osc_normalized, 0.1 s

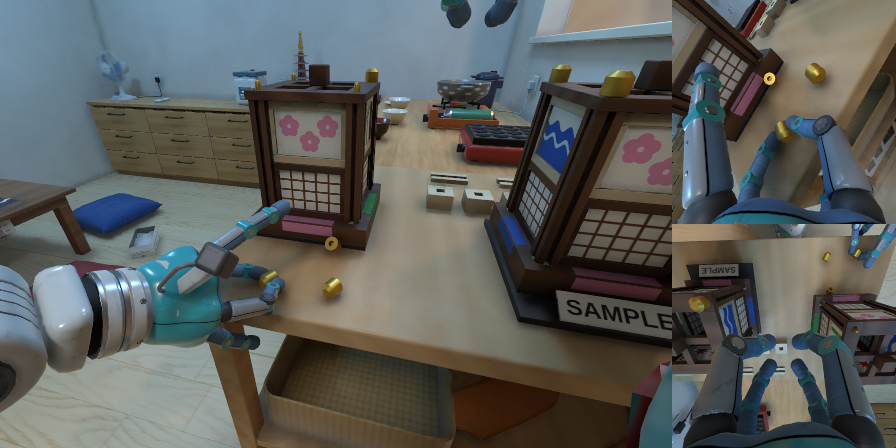R 309 -365 261, 0 0 -100, 98 -20 0, 27, tips 0 -20 123, 20 0 123, 0 20 123, -20 0 123. L 389 -168 12, 14 -91 -39, -99 -15 0, 11, tips 0 12 123, 82 0 119, 0 -12 122, -79 0 121. Base. Head -41 30. Camera 146 -59 230, 66 -57 -50, -65 -76 0

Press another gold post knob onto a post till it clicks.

[0.000, 0.000, 0.000, 0.000, 0.000, 0.000, 0.57, 0.000, 0.000, 0.000, 0.000, 0.000, 0.000, 0.000, 0.000, 0.000, 0.000, 0.000, 0.000, 0.003, 0.003, 0.010, 0.075, 0.006, 0.000, 1.00, 0.000, 0.000, 0.000, 0.012, 0.000, -0.007, 0.000, 0.000, 0.000, 0.000, 0.000, 0.000, 0.000, 0.000, 0.000, 0.000, 0.000]
